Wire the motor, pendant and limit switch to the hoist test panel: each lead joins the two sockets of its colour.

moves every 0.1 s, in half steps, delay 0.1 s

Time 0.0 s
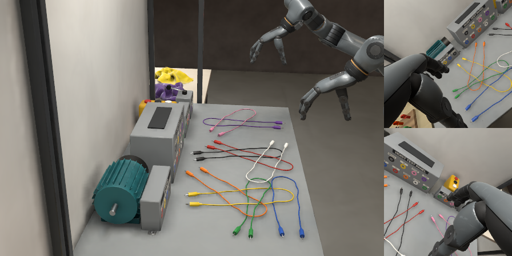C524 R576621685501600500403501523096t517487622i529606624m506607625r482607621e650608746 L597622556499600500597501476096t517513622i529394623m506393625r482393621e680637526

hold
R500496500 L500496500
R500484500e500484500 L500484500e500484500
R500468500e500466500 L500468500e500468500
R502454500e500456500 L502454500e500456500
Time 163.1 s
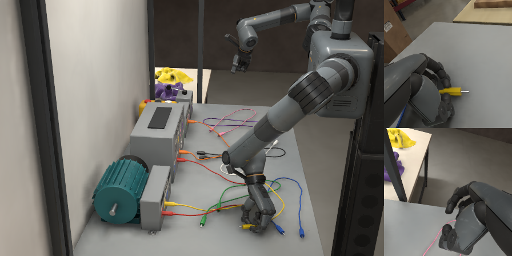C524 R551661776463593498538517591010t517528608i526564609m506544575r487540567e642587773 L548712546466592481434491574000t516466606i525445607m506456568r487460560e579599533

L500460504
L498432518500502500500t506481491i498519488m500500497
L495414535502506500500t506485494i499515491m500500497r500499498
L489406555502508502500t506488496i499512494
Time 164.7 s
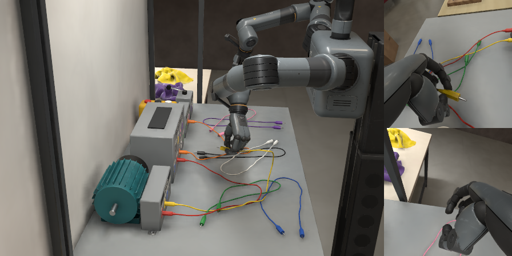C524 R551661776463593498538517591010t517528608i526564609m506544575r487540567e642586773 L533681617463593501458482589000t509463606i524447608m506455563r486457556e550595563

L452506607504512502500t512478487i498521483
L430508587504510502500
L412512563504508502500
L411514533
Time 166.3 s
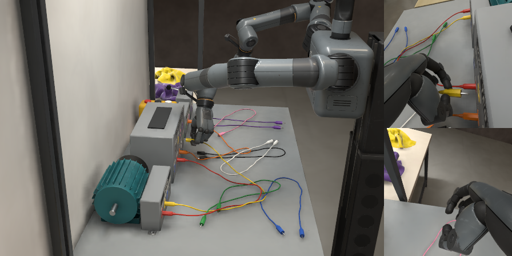C524 R551661776463593498538517591010t517528608i526564609m506544575r487540567e642586773 L505686642463593508466479592000t513465607i525445610m506455562r486456555e541604589

hold
hold
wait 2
L494500499500498496500
L490500499499496492500
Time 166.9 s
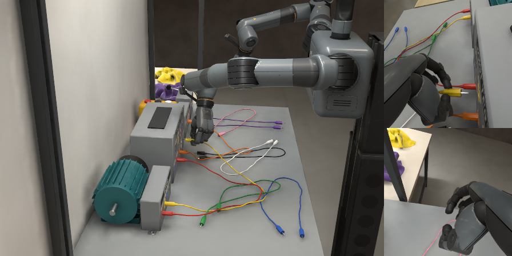C524 R551661776463593498538517591010t517528608i526564609m506544575r487540567e642586773 L504686642464593507466479592000t513465607i525445609m506455563r486457556e541604590

L486500499499496492500
L486498499499498494500
L486498501
L488500501t505488494
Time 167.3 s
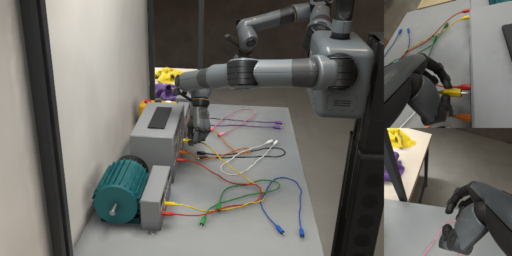C524 R551661776463593498538517591010t517528608i526564609m506544575r487540567e642586773 L502686642468595506462481591000t513465607i525445609m506455563r486457556e541605591

L490500501
L492500501
hold
Lt506487494i499513492
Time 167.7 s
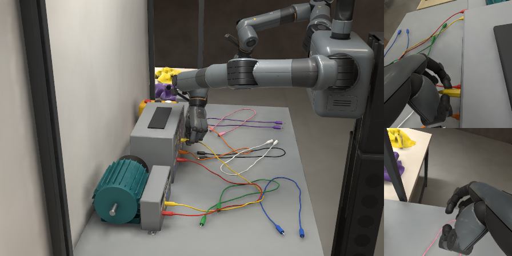C524 R551661776463593498538517591010t517528608i526564609m506544575r487540567e642586773 L500686642469595506462482591000t512465607i525445609m506455563r486457556e541605592

Lt507485492i499515490
Lt507482491i499517488
L496498500500498500500t508479488i499520485
L492498501500492500500t508477487i498522483
L488500503500484502500t509477486i498523482
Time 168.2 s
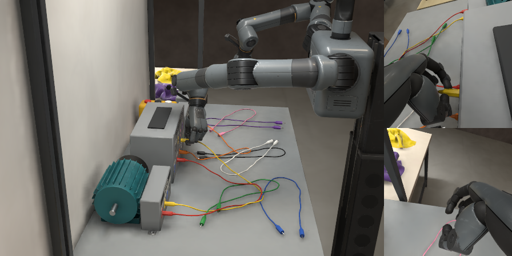C524 R551661776463593498538517591010t517528608i526564609m506544575r487540567e641586773 L499686642468595505460482590000t511463606i525445609m506455563r486457556e541605593

L486500505500482502500
L485500507502482500500
L486502505502486500500
L482500504500490500500
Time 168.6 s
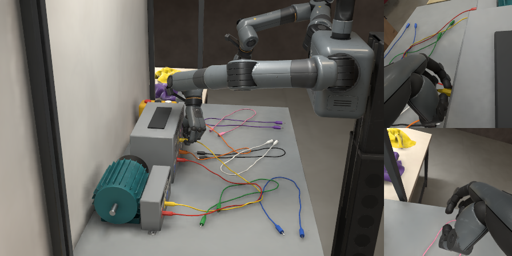C524 R551661776463593498538517591010t517528608i526564609m506544575r487540567e641586773 L498686643468595502450481584000t510462605i525445609m506455563r486457556e541607595

L480500506
L480502506t511481489
L480500504
L480500504
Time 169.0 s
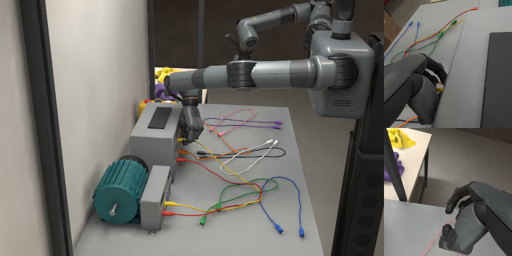C524 R551661776463593498538517591010t517528608i526564609m506544575r487540567e641586773 L496686643468595501447482583000t508460604i525445609m506455563r486457556e541608597

L480500504
hold
hold
L490500501500510500500
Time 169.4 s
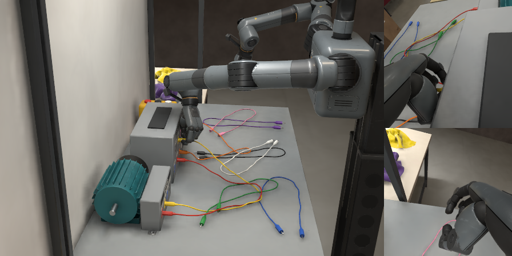C524 R552661776463593498538517591010t517528608i526564609m506544575r487540567e642586773 L495686643468595501447481583000t507459604i525445609m506455563r486457556e541608598

L496500500500520500500
L500500500500520500500
L504498500500516500500
L504498500500510500500
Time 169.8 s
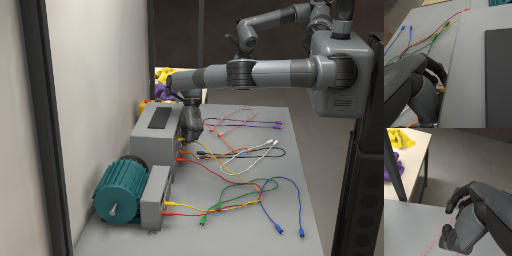C524 R551661776463593498538517591010t517528608i526564609m506544575r487540567e642586773 L496686643468595505457481588000t508461605i525446609m506455563r486457556e541606595

hold
Lt512480488
hold
Lt509484491i498518487
Lt503494498i499507497
Lt500501500i500500501
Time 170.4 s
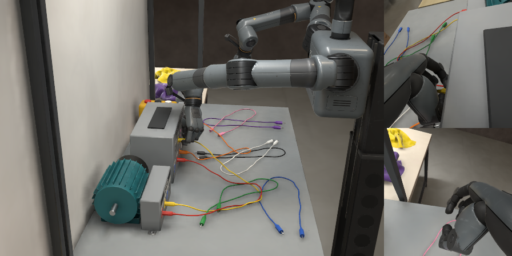C524 R551661776463593498538517591010t517528608i526564609m506544575r487540567e642586773 L496686643468595505458481589000t509462605i525445609m506455563r486457556e541606594

L502500502t500501500i500499500
Lt500501499i500498499
Lt500502499
Lt502505500i501494498m500501502r500501502
Lt506510502i501491498m500501506r500501505
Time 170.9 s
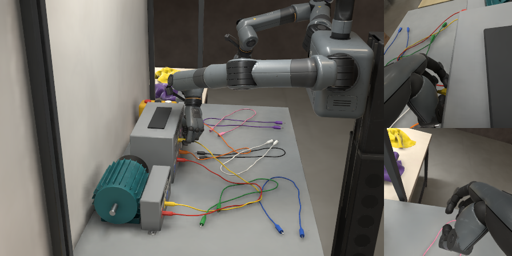C524 R551661776463593498538517591010t517528608i526564609m506544575r487540567e642586773 L496686643468595505459481589000t508464605i525443610m506455563r486457556e541606594

Lt507507502i501491499m500501508r500503506
Lt506504502i500496500m500501508r500502506
Lt504500501i500500501m500500506r500501505
Lm500500504r500500504
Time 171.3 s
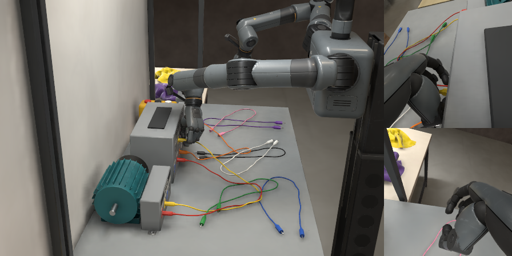C524 R551661776463593498538517591010t517528608i526564609m506544575r487540567e642586773 L496686643468595505459481589011t514472607i526434608m506456570r487460562e541606594

L506496499
L528484497t501500500i500501500
L552472493m500500501
L579464488500492500500
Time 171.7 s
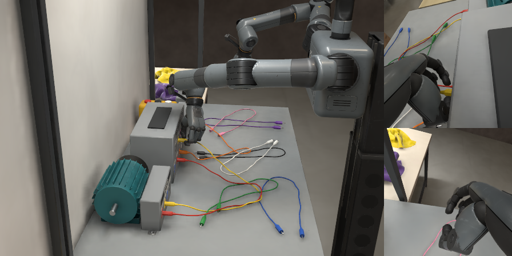C524 R551661776463593498538517591010t517528608i526564609m506544575r487540567e642586773 L499685643468595505459481589010t517472608i526435609m506456574r487460566e541605593

L600462478498482500500
L598478455496468500500
L586498430496456498500
L568514417496448498500e519502428
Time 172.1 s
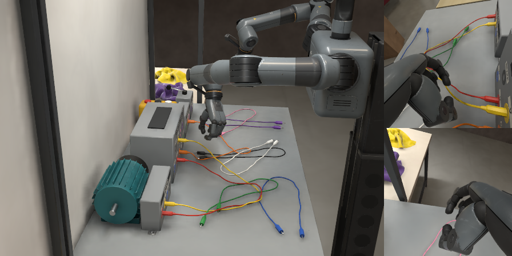C524 R551661776463593498538517591010t517528608i526564609m506544575r487540567e642586773 L520678635466594499445481581010t517472608i526436609m506456575r487460566e543601579

L558520410496442498500
L552524411496440496500
L548524413496440496500
L548524413496440496500
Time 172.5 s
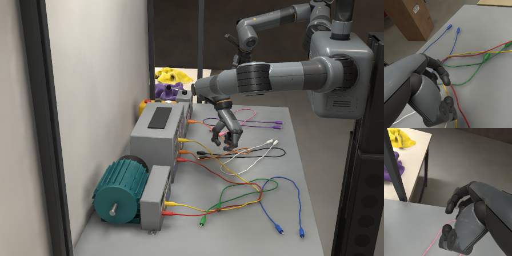C524 R551661776463593498538517591010t517528608i526564609m506544575r487540567e642587773 L531681618470594485419483556010t517472608i526436609m506456575r487460566e548602567

L546522415496440498500
L544522417496440496500
L544524417496438496500
L544524415496440496500
